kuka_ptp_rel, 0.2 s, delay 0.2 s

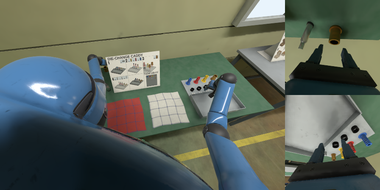R joints -7 43 63 -2 -85 4, 748 -144 118, 37 2 -93, -5 100 0, 56. L joints 56 46 43 20 -54 -33, 542 787 74, 56 32 -77, -50 87 0, 60. Torso joints 668. Base. Camera 88 38 760, 45 30 -84, 55 -83 0

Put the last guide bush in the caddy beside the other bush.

R: PTP_REL {A1 0.02, A2 -0.03, A3 0.08, A4 0.02, A5 -0.03, A6 -0.01}
L: PTP_REL {A1 0.01, A2 1.78, A3 -6.34, A4 1.73, A5 4.21, A6 -2.49}
